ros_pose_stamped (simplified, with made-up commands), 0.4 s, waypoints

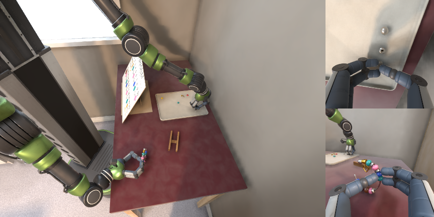R 473 -94 57, 80 60 4, 58 -79 19, 5, tips 0 -12 129, 12 11 130, -12 10 130. L 640 356 6, -3 -2 -100, 82 57 -3, 0, tips 0 8 129, 12 -11 131, -12 -5 129. Base. Camera 625 -303 732, -20 61 -77, 94 35 2
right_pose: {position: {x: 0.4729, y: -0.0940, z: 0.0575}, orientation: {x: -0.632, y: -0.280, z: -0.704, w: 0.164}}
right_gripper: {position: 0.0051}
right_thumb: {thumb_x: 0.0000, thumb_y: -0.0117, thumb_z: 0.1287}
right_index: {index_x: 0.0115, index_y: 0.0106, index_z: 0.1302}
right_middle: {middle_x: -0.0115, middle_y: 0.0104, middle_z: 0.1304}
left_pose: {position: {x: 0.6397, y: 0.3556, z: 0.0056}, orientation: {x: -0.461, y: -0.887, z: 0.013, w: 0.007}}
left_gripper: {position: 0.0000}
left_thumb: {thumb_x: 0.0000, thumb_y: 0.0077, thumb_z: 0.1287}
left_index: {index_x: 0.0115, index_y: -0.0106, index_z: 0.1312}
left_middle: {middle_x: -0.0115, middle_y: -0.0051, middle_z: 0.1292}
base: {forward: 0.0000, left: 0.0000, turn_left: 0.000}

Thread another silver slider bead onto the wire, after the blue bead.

right_pose: {position: {x: 0.4726, y: -0.0938, z: 0.0576}, orientation: {x: -0.632, y: -0.280, z: -0.704, w: 0.164}}
right_gripper: {position: 0.0000}
right_thumb: {thumb_x: 0.0000, thumb_y: -0.0081, thumb_z: 0.1269}
right_index: {index_x: 0.0115, index_y: 0.0042, index_z: 0.1259}
right_middle: {middle_x: -0.0115, middle_y: 0.0075, middle_z: 0.1292}
left_pose: {position: {x: 0.6389, y: 0.3555, z: 0.0307}, orientation: {x: -0.461, y: -0.887, z: 0.013, w: 0.007}}
left_thumb: {thumb_x: 0.0000, thumb_y: 0.0054, thumb_z: 0.1277}
left_index: {index_x: 0.0115, index_y: -0.0063, index_z: 0.1289}
left_middle: {middle_x: -0.0115, middle_y: -0.0048, middle_z: 0.1290}
base: {forward: 0.0000, left: 0.0001, turn_left: 0.000}
